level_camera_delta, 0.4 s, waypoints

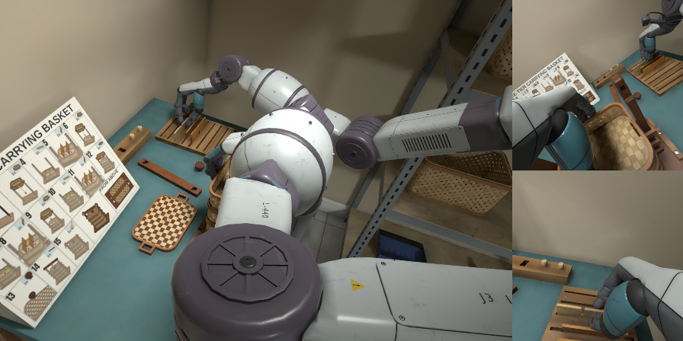R -129 745 976, -17 94 -30, -86 1 52, 1, tips 22 43 153, 24 75 155, 9 54 93. L 50 609 597, 0 100 -2, 94 0 -33, 119, tips 23 24 147, 30 -116 154, 6 -115 155. Base. Camera 795, 10 69 71, 99 -15 0

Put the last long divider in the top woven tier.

R500502500501498500499t499502500i500496500m499500499 L500500500499500501499t500499500i500500501m500499500 B500500500
